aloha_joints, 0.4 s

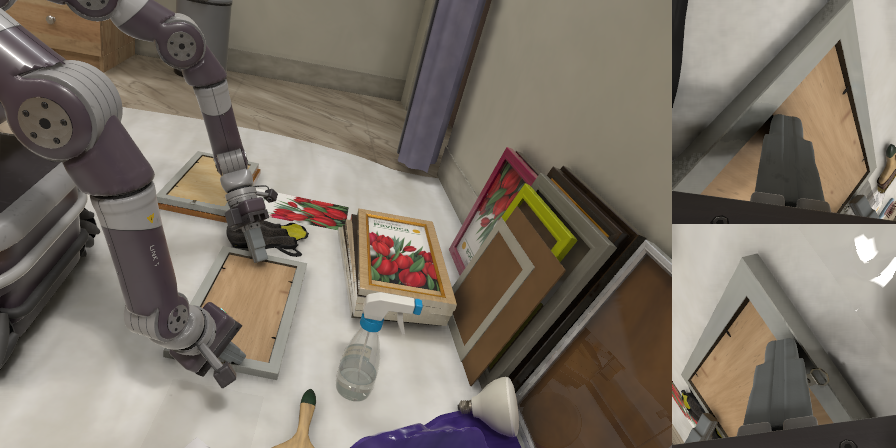R joints 2 78 34 55 -66 -35 -71, 540 -93 35, 44 50 -75, -49 -56 -67, 0. L joints 20 89 15 58 -92 -39 -62, 550 215 33, 43 -51 -75, 47 -58 67, 0. Torso joints 87. Camera 581 -726 655, 11 87 -48, 98 -3 18
[0.340, 1.551, 0.267, 1.010, -1.602, -0.673, -1.085, 0.00, 0.041, 1.363, 0.592, 0.960, -1.149, -0.605, -1.247, 0.00, 0.087]

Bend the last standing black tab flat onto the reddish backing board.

[0.340, 1.574, 0.257, 0.993, -1.612, -0.672, -1.070, 0.00, 0.034, 1.373, 0.589, 0.956, -1.147, -0.592, -1.240, 0.00, 0.086]
